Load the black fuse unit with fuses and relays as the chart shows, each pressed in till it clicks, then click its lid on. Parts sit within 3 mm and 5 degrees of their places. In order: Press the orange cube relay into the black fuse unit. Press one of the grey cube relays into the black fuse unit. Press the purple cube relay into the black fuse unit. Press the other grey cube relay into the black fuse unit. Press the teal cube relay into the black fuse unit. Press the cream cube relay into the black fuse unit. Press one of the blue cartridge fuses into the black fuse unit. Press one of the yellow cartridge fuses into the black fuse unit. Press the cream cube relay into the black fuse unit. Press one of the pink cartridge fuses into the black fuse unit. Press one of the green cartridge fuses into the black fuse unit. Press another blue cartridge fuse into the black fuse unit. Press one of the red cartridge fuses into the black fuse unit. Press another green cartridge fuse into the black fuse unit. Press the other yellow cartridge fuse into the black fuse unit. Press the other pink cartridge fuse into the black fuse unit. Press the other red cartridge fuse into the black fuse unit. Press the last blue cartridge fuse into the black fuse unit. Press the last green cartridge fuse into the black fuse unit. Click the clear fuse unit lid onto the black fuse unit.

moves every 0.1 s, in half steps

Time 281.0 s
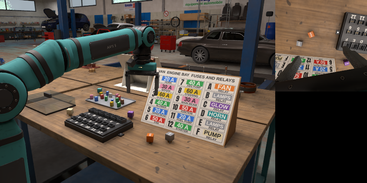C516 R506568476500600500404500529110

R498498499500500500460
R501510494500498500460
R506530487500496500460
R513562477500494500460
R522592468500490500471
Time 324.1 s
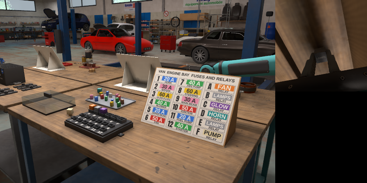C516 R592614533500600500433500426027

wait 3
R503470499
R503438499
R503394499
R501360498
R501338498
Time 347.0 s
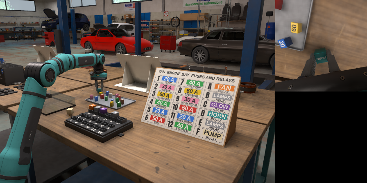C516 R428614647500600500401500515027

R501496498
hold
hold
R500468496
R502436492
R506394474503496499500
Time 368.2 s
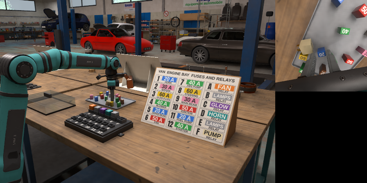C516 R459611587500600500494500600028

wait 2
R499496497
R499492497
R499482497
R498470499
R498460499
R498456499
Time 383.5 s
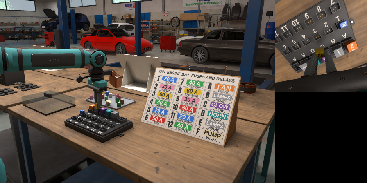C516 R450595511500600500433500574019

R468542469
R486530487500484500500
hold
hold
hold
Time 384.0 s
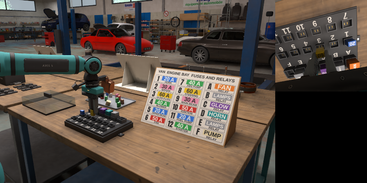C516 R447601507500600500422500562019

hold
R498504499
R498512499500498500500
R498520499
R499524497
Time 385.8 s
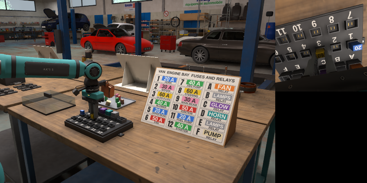C516 R447607507500600500421500561022

R498498499500500500509
hold
R498500499
R499496497
R498490499
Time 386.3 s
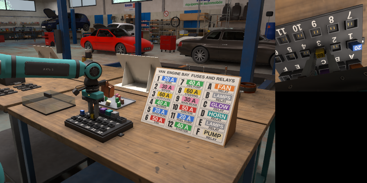C516 R446606507500600500421500561028

R498472499
R500454504500500500512
R503446532503492504500
R507448565505482509500
R515458609507472512500
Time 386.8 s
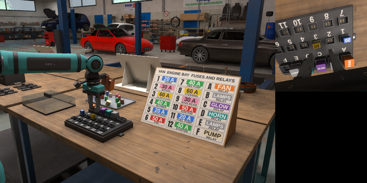C516 R447598513498600501418497557040

R519470639509464518500
R520482660511458519500
R519490666510456520500
R520496669509456522500
R520500669509456524500
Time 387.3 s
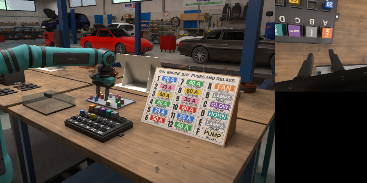C516 R452595544484599504407484532040

R520508669509456524500
R521518662507456523500
R518538645506460520500
R514554621505468518500
R506560580503478512500
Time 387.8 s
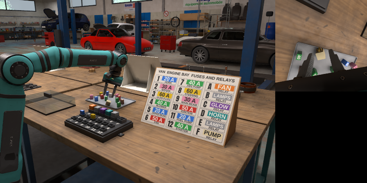C516 R455601573470595501405470505040

R501554545
R499536517
hold
hold
hold
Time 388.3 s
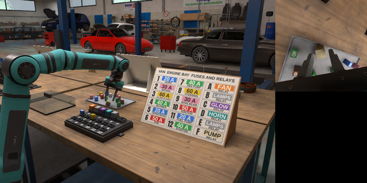C516 R455607576468595501405468502040

hold
hold
R495510496509502504500
R494524495515504509500
R488534497515502509500
R486538498
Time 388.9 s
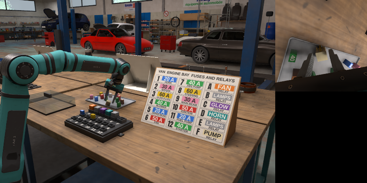C516 R455611576464593506407464501040

R487528500505500503500
hold
hold
R498500499500500500460
hold
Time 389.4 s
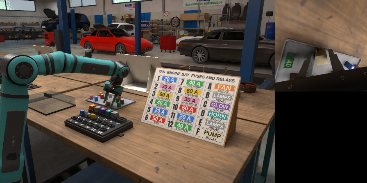C516 R453614576463593508407463500029

hold
hold
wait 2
R500482496501496498500
R501468489500486496500
R502464472501460487500
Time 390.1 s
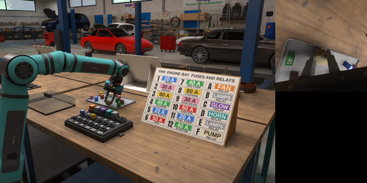C516 R454612576464593507407464497027

R506472454501432478500
R508484440505406471500
R512492433508392468500
R513498429514384469500
R514502432518382471500
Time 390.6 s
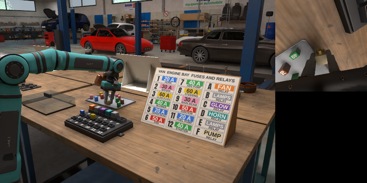C516 R456610564482598495424483437027

R514506438521390474500
R510512445521402479500
R506518459518428486500
R504524473511452492500
R501520487506474496500
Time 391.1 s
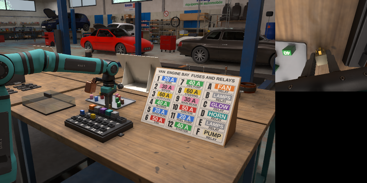C516 R458613555495600501468499405027

hold
hold
hold
hold
R499502497
R499508497
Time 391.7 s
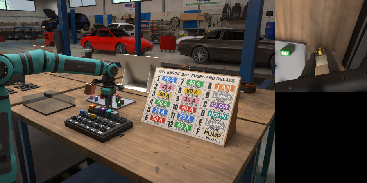C516 R458615555495600502471500404027

R499512497
R498512499
hold
hold
hold
R498498499
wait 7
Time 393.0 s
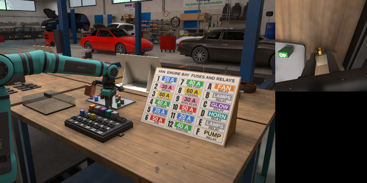C516 R458616555495600501471500404027

R498498499500500500513
hold
hold
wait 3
R499492497
R501476498
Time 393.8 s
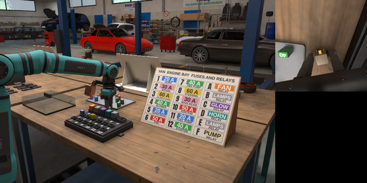C516 R458616555495600501471500404040

R498460499499500493500
R490456502492500474500
R478460505486500454500
R468470507479500433500
R464480510477500423500
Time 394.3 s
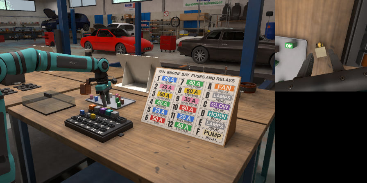C516 R455609555520598493471499404040

R472492509480500433500
R481502507487498452500
hold
hold
hold
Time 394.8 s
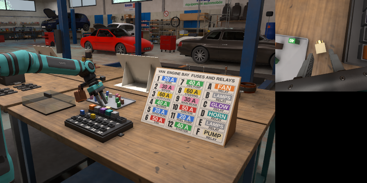C516 R452609557545588486471500404040

R499500497
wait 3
R501500498
R508514497501502498500
R514528493
R519536493
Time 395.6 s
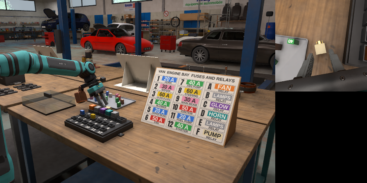C516 R453611556545588486471500404040

R517534492500502500500
R511522494
R506512496
hold
R499498497501500498460
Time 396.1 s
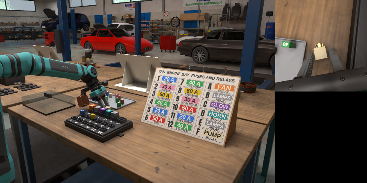C516 R455616556545588486470500405040

R499498497
hold
hold
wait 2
R498488499503502508500
R496478498507502519500
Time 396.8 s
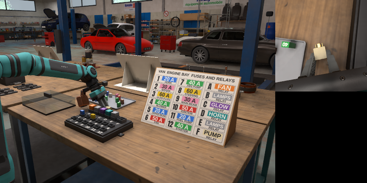C516 R455616556545588486470500405027

R489478499514506546500
R485484499523508573500
R479488503535512596500
R477488507542512608500
R476482509547514612500
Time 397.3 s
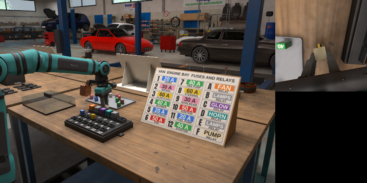C516 R452614556500600500464500407027

R478476509550512614500
R482472509548512609500
R486472507546512599500
R491480505538510575500
R495490502527506550500
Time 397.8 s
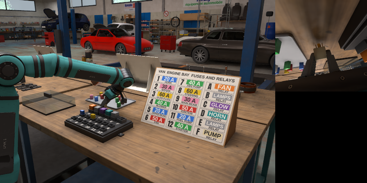C516 R449610557438573530456500410027

R497498501516504527500
hold
R498498499502500505500
hold
hold
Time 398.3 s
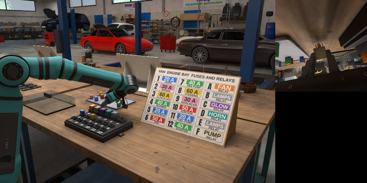C516 R449610558430562535455500411027

R498498499
hold
hold
hold
R496500500
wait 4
R498502499
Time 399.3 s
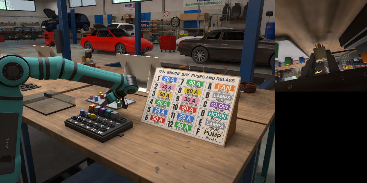C516 R448610558430562535455500411027

R500506500
R500510500
R498510499
R498508499
hold
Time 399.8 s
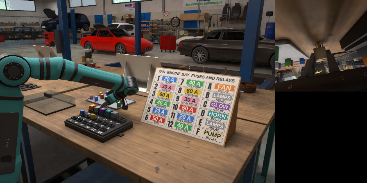C516 R449612558430562535455500411027

R498500499
hold
hold
R498500499500502500513
hold
hold
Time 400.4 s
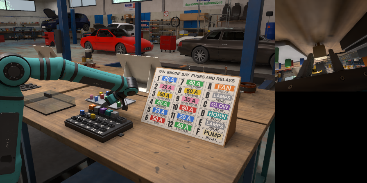C516 R449612558430562536455500411040

hold
hold
hold
R507490494
R521476488
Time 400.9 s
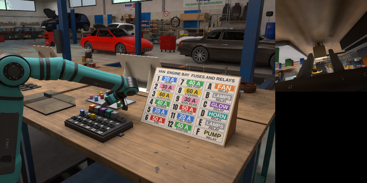C516 R449612557430562536454500411040

R525468485494500489500
R519468489485500471500
R502472496473498445500
R491478500459498419500
R488478503452500405500
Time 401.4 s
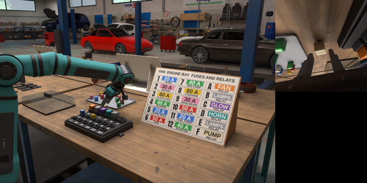C516 R451607556452584523455499411040

R489478504450500399500
R494482504458500412500
R496494503470500433500
R499502502482500458500
hold
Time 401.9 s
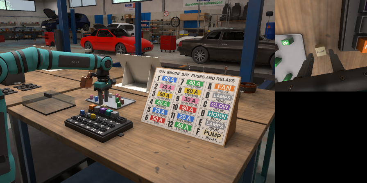C516 R450606557498600501455500411040

hold
hold
hold
hold
R498514499
R498532499
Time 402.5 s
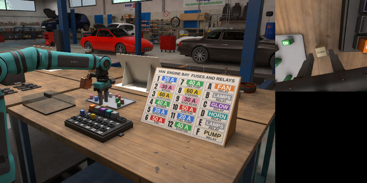C516 R450607557500600500455500411040

R498540499
R498538499
R498526499
R498512499
hold
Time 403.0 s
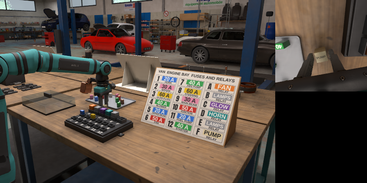C516 R450613557500600500455500411040

R499500497501500498460
R499498497
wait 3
R498498499
hold
hold
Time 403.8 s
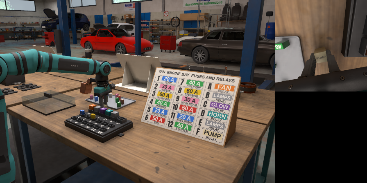C516 R450614557501600500455501411027

R499470497
R501440494
R508400479
R520374458500504500500
R537374427500508500500
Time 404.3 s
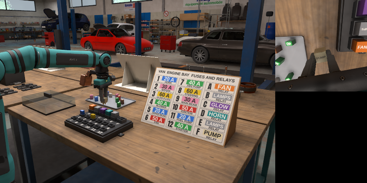C516 R452599553501600501454501411027

R553390397500510500500
R566422374498512499500
R573450358498514499500
R580476350498516499500
R581492346498516499500
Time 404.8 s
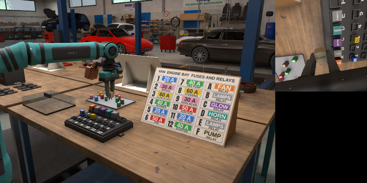C516 R466586528500600501446501416027

R580506343498516499500
R578520349498516499500
R567540368496514498500
R552558394496510498500
R534560432
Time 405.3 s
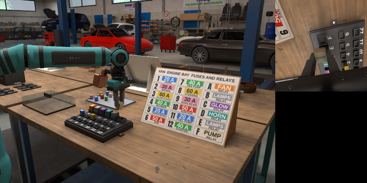C516 R479592503500600500439501421027

R517552464498504499500
R507534486
hold
hold
hold
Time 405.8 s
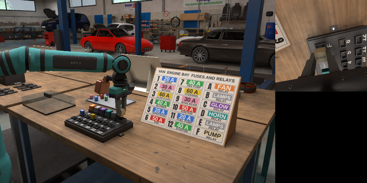C516 R481598500500600500438500422027

hold
R496506498
R496512498
R496522498
R498528499
R497532501
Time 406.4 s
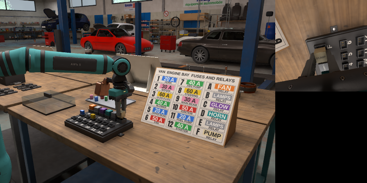C516 R481601500500600500438500422027

R497530501
R496526498
R498526499
hold
R498516499
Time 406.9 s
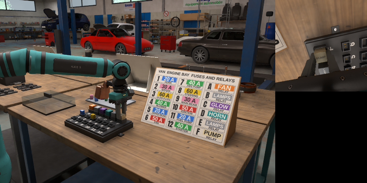C516 R481605500501600500438501422027

R496506498
R496498498
R496496498
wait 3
R496498498500498500510
R496500498500498500509
hold
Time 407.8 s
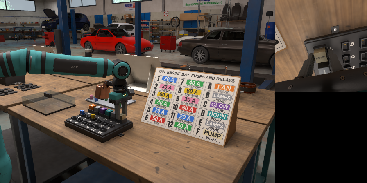C516 R481605500500600500439500421037

R497498501
R497494501
R497490501
R498472499
R497456505
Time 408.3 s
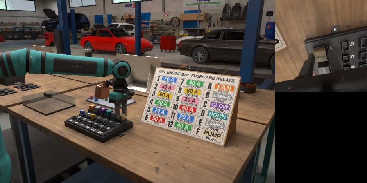C516 R481604500500600500439500421036

R494448532
R488452567
R482468609
R476480641500502500500
R474494660
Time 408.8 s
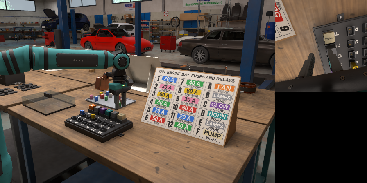C516 R479596514501600500439500421036

R471500670500502500494
R470506672
R469508673502500501500
R469508673
R471508674
